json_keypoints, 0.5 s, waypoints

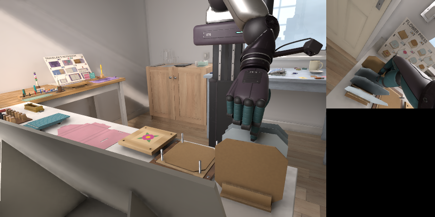R 541 177 133, 0 0 -100, 100 -5 0, 0, tips 15 40 125, 16 54 126, 6 43 74, -10 40 66, -22 39 60. Base. Camera 974 199 331, -83 -46 -31, -46 88 -6
{"arm": {"points": [540.6, 176.8, 253.1, 530.8, 177.2, 133.1, 550.8, 176.3, 133.1], "thumb": [14.8, 39.8, 124.9], "index": [16.2, 53.9, 126.0], "middle": [6.4, 43.3, 73.9], "ring": [-10.1, 40.3, 66.2], "little": [-21.6, 38.8, 59.6]}, "base": [0.0, 0.0, 0.000]}

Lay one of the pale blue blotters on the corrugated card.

{"arm": {"points": [541.4, 176.2, 320.5, 531.5, 176.6, 200.5, 551.5, 175.5, 200.6], "thumb": [15.9, 50.0, 121.5], "index": [17.4, 44.7, 123.0], "middle": [6.4, 43.4, 69.1], "ring": [-10.1, 40.4, 61.5], "little": [-20.4, 39.0, 56.1]}, "base": [0.0, 0.2, 0.000]}
